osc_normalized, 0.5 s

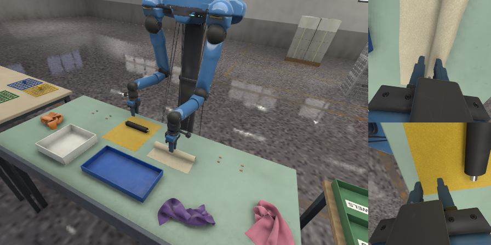R 283 -265 51, 0 0 -100, 100 0 0, 32. L 494 177 65, 0 0 -100, -100 0 0, 22. Base. Camera 1198 520 824, -75 -31 -58, -42 90 8

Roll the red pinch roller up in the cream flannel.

[0.000, 0.000, 0.000, 0.000, 0.000, 0.000, 0.32, -0.281, 0.003, -0.043, 0.000, 0.000, 0.000, 0.53, 0.000, 0.000, 0.000]
